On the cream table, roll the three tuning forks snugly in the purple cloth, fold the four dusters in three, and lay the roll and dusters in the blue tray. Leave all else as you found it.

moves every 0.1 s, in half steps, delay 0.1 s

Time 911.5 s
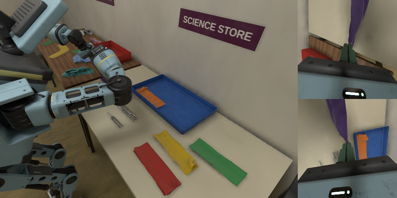C538 R446639475522588541568456558002e471599386 L405639523544589515432544442002e306588533

R468536472 L467536470
R467538470496500500500 L468536472499498503500
R469536469496500500500 L468534472499498503500
R468534472496500501500 L467534470500500504500
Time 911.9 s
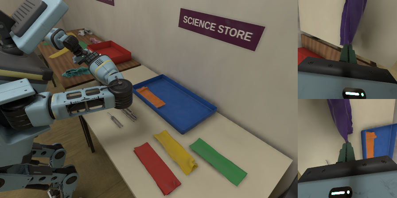C538 R440646470522589540568457559002e471602385 L399646517542589515431542441002e302591533

R470534471 L469534469e491504499
R470532471496502501500 L470534471501500504500e491504499
R470532473 L470532473500498504500
R470532473496500500500 L470532473
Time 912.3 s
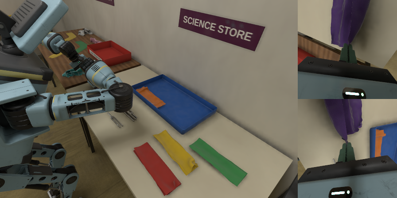C538 R433653464521590538569459559002e471607385 L392653511540590515430541441002e300593533

R470534473496500500500 L470534473499500503500
R470534471 L470534471501500504500
R470534471498502501500e495514504 L470534471501498504500
R472534472496502501500 L470532471500498504500
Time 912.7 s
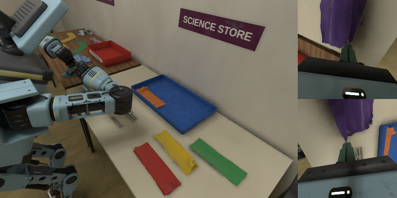C538 R427660458522591536569460560002e470611385 L386661505538591516430539440002e299596533

R473532474 L471532475
R475530475496500500500 L476528477499500503500
R480522482 L482522481501500502500
R486516486498500501500 L486516486501500502500
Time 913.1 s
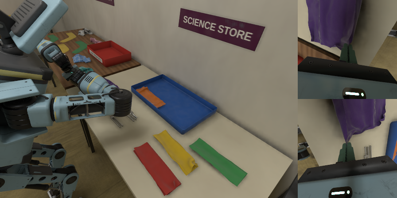C538 R421667452522592533570462561002e469614386 L380667500536592516430538439002e298599533

R493508492 L491510493
hold
hold
hold
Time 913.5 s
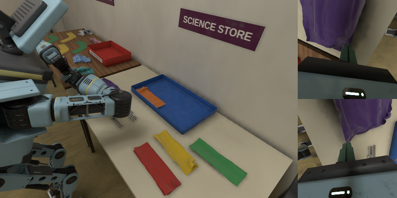C538 R420669451521592533570462561002e469615386 L379669498535592516430537440002e298600533

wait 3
R493506498496502501500 L495506498498500505500
R488514496491502505500 L489512494495498508500
R485518495488502509500 L484518493494498511500
R484518493488502509500 L483520494494498513500
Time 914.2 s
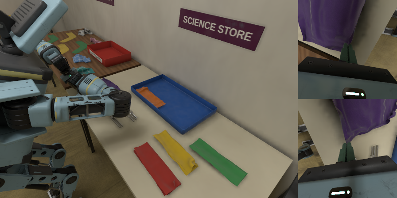C538 R418671450518594527572468562002e468617388 L377671497530594513428532438002e299601533

R484518493488500509500 L484518493495500515500
R484518493488500509500 L484516491495500515500
R484518493486502509500 L484516491492498514500
R484516493486502508500 L484516493492498514500
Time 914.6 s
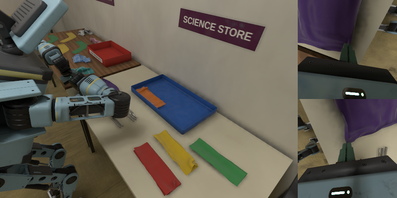C538 R414675449512597519574479564002e466619390 L373675496520598509426521436002e301601533

R489514494488500507500 L487514494494500513500
R492510495491500505500 L492512495497500510500
R494506496 L495506498498500507500
R497502499498500501500 L497502499499500503500e506494500
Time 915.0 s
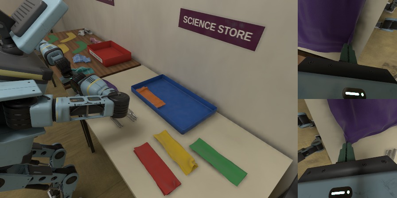C538 R412677448509599512575485564002e466621391 L371677495512599507425514435002e303602533

L500500500
R500500500
hold
hold
R502500495 L505500496
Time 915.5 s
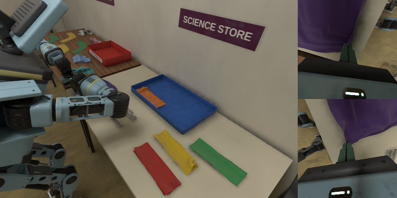C538 R412677448509599512575486565002e465621391 L371677495513599506425514435002e304601533

R504500488499502503500 L510500492
R506502483497504503500 L512500487499502503500
R507502480 L514500486499504503500
R509500479499502503500 L516500485499504503500
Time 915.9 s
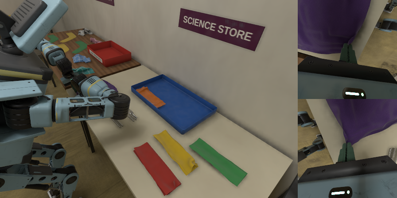C538 R413677444507599510576488563002e467621388 L374677492511599506424512436002e308601533

R507500480499502503500 L514502486498502501500
R507500484499502503500 L513502489498502501500
R505500490498502501500 L510500492498502501500
R504500494498502501500
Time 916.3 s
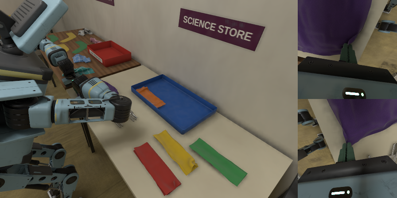C538 R415677441506599510577489562002e468621384 L377677490511599504423511437002e312601533

R501500497 L502500499
hold
hold
hold
R500500500500500500520 L500500500500500500520
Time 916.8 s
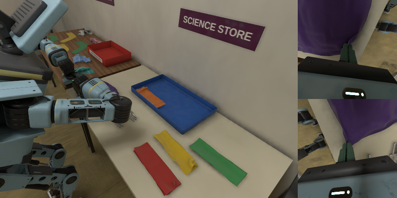C538 R415677440506599509578490562002e468621384 L377677490511599504423511438002e313602533

hold
hold
hold
hold
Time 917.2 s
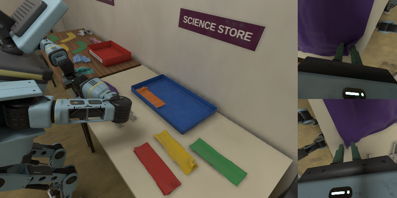C538 R415677440506599509578490562022e468621384 L377677490511599504423511438022e313602533

hold
R497482497500500500503 L497482497
R496464495500500500506e504474505 L494466496500500500504
R496456495 L496458495
R499460496500500500504 L497458499
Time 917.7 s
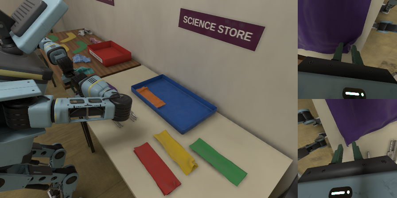C538 R414670440506599509578490562032e469617385 L376670489511599504423511438026e311599533

R510470498 L504460509498500501500
R526478501499500503504 L509464522496500501500
R545484500498498505500 L518466540492498501500
R564486499498498505504 L525466553489498500503e476482499
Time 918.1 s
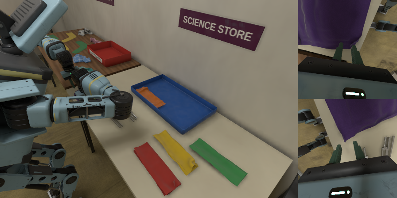C538 R421665439503600508577492563040e471614380 L378662495510599500423508436027e308595533

R577486498496498506500 L531468563487498499500e478484498
R584488500496496506503 L535470570487498499500
R584490502496496506500 L541476572489498500500
R582498501496498506503 L538486567489498500500
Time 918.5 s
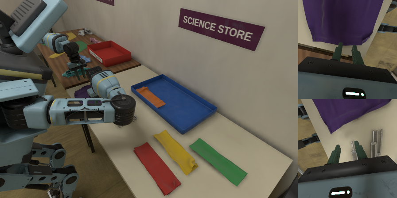C538 R439663439498600505576498565046e474611369 L386657510511599490424502435029e305593533

R574496504497498503500 L541488557491498499500
R564498505 L542494548
R559506507497500499500 L546500542497500499500e539498500
R557512508497500499504 L546506542497500497500e536498499
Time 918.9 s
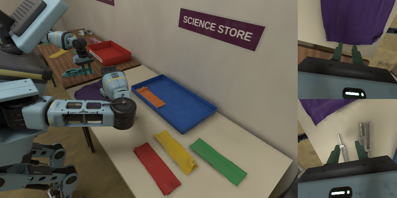C538 R451663440497600504576500565046e475610365 L394655519511598486424499435029e312593533

R553520510497500497500 L548510542
R551524510497500497500 L547512540499500498500
R547528510497500497500 L544514537499500498500
R542526510499500496503 L539512534
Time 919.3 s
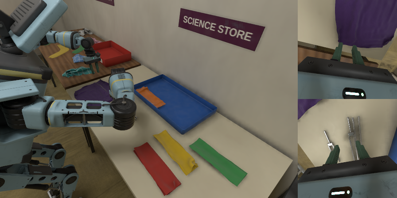C538 R462668442498600501576501566050e475611366 L404658527512598484424499435029e321595533

R531524509 L532512528
R522518507499500498500 L523510521
R512510504 L513508512
L506502504499500498500
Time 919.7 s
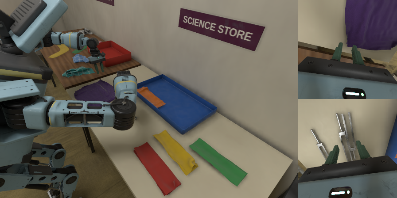C538 R467672444500600500575500566053e474613368 L409660532513598484424499435029e326597532

L500500500
hold
R500502500
R502508499
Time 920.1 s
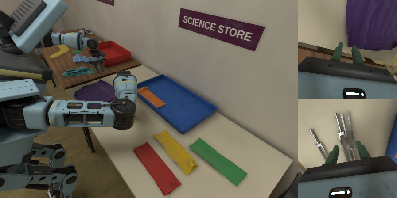C538 R467672444500600500575500566053e474613367 L409660532513598484424500435029e326597532

R500516500
R500522500
R500524500
R499522498e501502502
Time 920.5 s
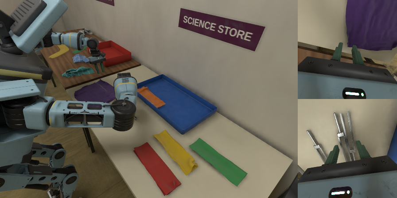C538 R467676444500600500575500566053e474615368 L409660532513598484424500435029e326597532

R500516500 Le500492500
R500508500
R500502500
hold
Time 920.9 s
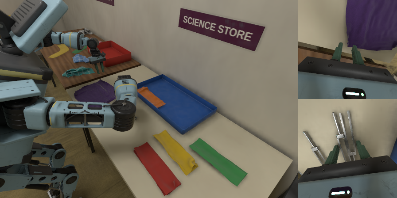C538 R467679444500600500575500566053e474615368 L409660532513598484424500435029e326596532

hold
R500500500499502498494
hold
R500500500500500500494
hold
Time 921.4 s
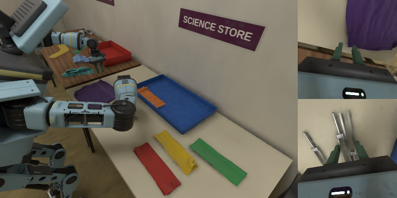C538 R467679444501600500576500565045e474615368 L409660532513598484424500435029e326596532

R500500500500500500494
hold
R500500500500500500494
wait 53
R497484503
R494468507
R492464512
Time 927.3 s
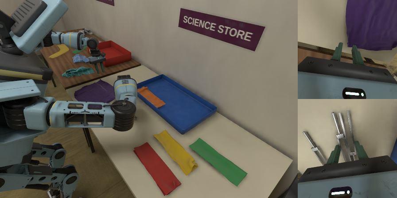C538 R467677444500600500576500565045e474614368 L409660532513598484424500435029e326596532

R487474516
R480482521
R472486528500498500500
R464488535
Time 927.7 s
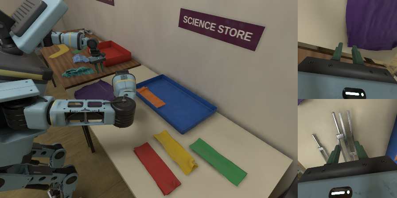C538 R464672448500600500576500565045e474612373 L409660532513598484424500435029e326596532

R456490542500496500500
R452492548
R448492550501496502500e483494556
R447494551
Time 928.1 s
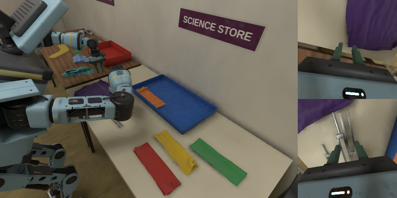C538 R454670457500600500574500567045e470612384 L409660532513598484424500435029e326596532

R447494551500496500500
R448496550500496500500
R450496547
R449498545500498500500
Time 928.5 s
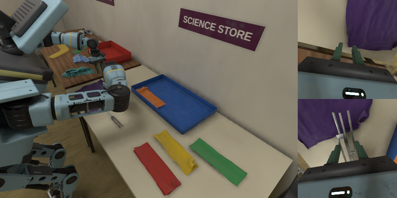C538 R443669468500600500572501569045e465612396 L409660532513598484424500435029e326596532

R449500545500496500500
R448500548
R447500551502496499500e460494552
R445502551502496499500
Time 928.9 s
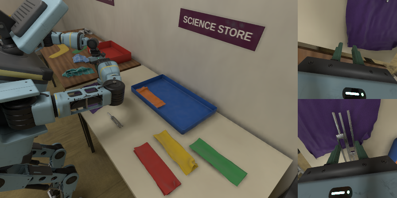C538 R432669478499600499571501570045e456613408 L409660532513598484424500435029e326596532

R446502549
R449504545500498500500
R452502542500496500500
R459504537
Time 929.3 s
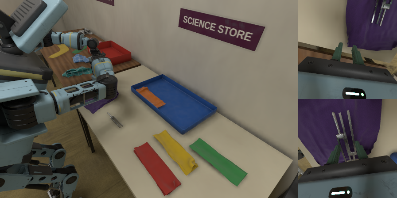C538 R421670489500600499569501572045e446613418 L409660532513598484424500435029e326596532

R465504531
R474508523
R482512515
R489516511
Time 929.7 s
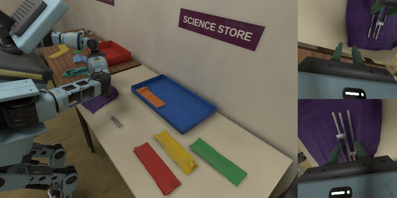C538 R413673495500600499569501573045e439614423 L409660532513598484424500435029e326596532

R492518507502498499500
R495514504
R498504501500500500500
R500498500
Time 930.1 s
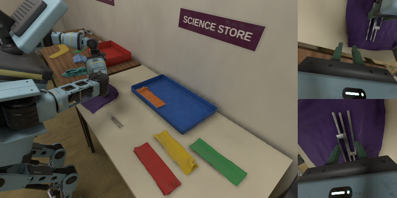C538 R412676496500600500568500573045e438616424 L409660532513598484424500435029e326596532

hold
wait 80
R500502500
R500506500
R500510500
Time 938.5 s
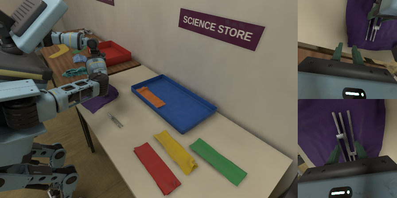C538 R412676496500600500568500573045e437616424 L409660532513598484424500435029e326596532

R500510500
R500508500
R500506500
hold
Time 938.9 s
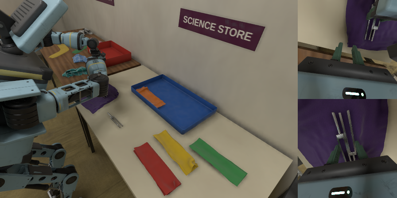C538 R412678496500600500568500573045e437617424 L409660532513598484424500435029e326596532

hold
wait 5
R499498498500500500510
R499498498500500500508
hold
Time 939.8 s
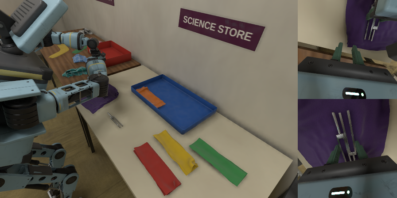C538 R412678496500600500568500573055e437617424 L409660532513598484424500435029e326596532

hold
hold
hold
R502478499e508480499
R505456496 L502500499
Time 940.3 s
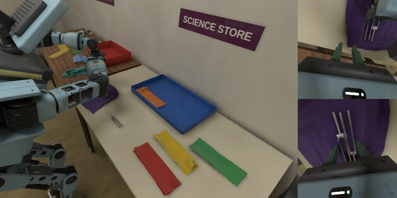C538 R412677496500600500568500573053e438616424 L409660532513598484424500435029e326596532

R508450493 L501500497
R510458488500500500496 L501502497
R514470480 L501504497
R518482469500502500494 L501504497500498500500
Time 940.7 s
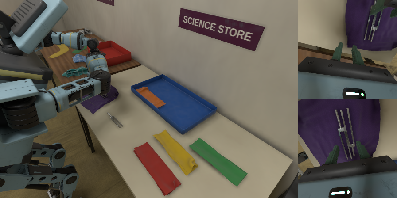C538 R414668493500600500568500573049e442611421 L409661532513598484424500435029e326596532

R526490456501502502500 L501504497503496501500
R532490445 L501504497503496501500
R536492433501502502500 L503504497501494502500
R538492425501504502495e560498434 L503506497501494502500
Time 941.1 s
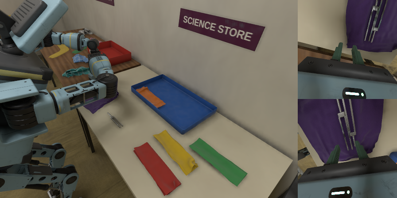C538 R422665479499600502570499572041e454612411 L410662531513598486427500432029e327596532

R540494420501504504500e561494425 L501506497503494501500
R542496420e555500421 L501506497503494501500
R542498420501502502500e548506419 L501506497501492502500
R541498422501504502496e543502417 L502508495501494502500
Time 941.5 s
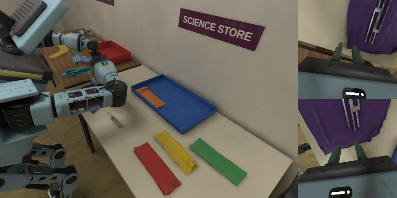C538 R430664464498600503571499570041e466612394 L410663531513598487430500429029e327596532

R540498425501504502500 L502508495503494501500
R539500427498504501500 L503508497
R540506425497504499500 L501508497501496502500
R541508422497504499500 L501508497501494502500
